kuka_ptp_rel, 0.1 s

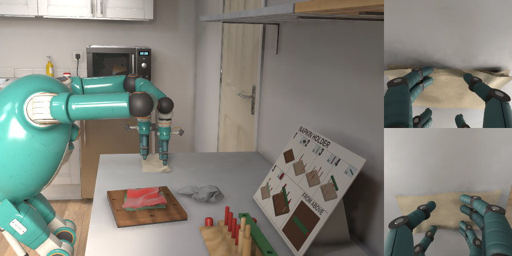R joints 118 44 -81 107 93 -84 2, 447 -11 40, 1 0 -100, 6 100 0, 46, tips 0 -32 145, 12 31 147, -12 31 147. L joints 122 34 -89 82 -82 79 -20, 530 -20 18, 0 1 -100, -5 -100 -1, 59, tips 0 39 146, 12 -37 147, -12 -37 147. Torso joints 358. Base. Camera 305 -1797 559, 19 96 -22, 98 -18 3

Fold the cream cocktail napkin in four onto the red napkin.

R: GRIP(46.8)
L: PTP_REL {A1 -0.08, A2 -0.06, A3 -0.04, A4 -0.06, A5 -0.07, A6 -0.07, A7 -0.01}
L: GRIP(55.3)
L: SET_thumb({thumb_x 0.0, thumb_y -2.9, thumb_z 0.0})
L: SET_index({index_x 0.0, index_y 1.6, index_z 0.2})
L: SET_middle({middle_x 0.0, middle_y 1.7, middle_z -0.2})
